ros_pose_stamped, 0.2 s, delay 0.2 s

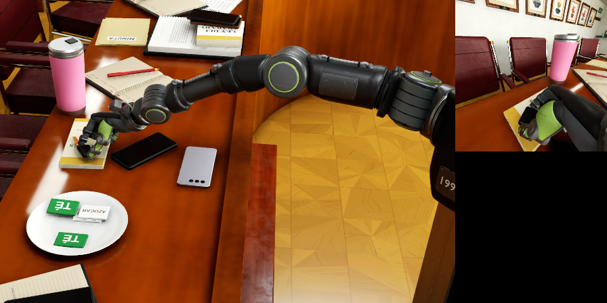R 454 -733 36, 63 -10 -77, -17 -98 -2, 26, tips 16 22 113, 17 80 113, 7 50 62, -12 48 56, -26 46 52. Camera 1090 443 912, -56 -61 -56, -76 65 4
pose: {position: {x: 0.4545, y: -0.7331, z: 0.0360}, orientation: {x: 0.938, y: -0.085, z: 0.335, w: 0.022}}
gripper: {position: 0.0262}
thumb: {thumb_x: 0.0161, thumb_y: 0.0224, thumb_z: 0.1132}
index: {index_x: 0.0172, index_y: 0.0796, index_z: 0.1131}
middle: {middle_x: 0.0066, middle_y: 0.0500, middle_z: 0.0622}
ring: {ring_x: -0.0120, ring_y: 0.0477, ring_z: 0.0560}
little: {little_x: -0.0262, little_y: 0.0457, little_z: 0.0517}

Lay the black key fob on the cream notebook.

pose: {position: {x: 0.4552, y: -0.7337, z: 0.0317}, orientation: {x: 0.940, y: -0.085, z: 0.331, w: 0.022}}
gripper: {position: 0.0107}
thumb: {thumb_x: 0.0170, thumb_y: 0.0293, thumb_z: 0.1121}
index: {index_x: 0.0170, index_y: 0.0771, index_z: 0.1131}
middle: {middle_x: 0.0065, middle_y: 0.0500, middle_z: 0.0622}
ring: {ring_x: -0.0119, ring_y: 0.0478, ring_z: 0.0556}
little: {little_x: -0.0261, little_y: 0.0457, little_z: 0.0519}
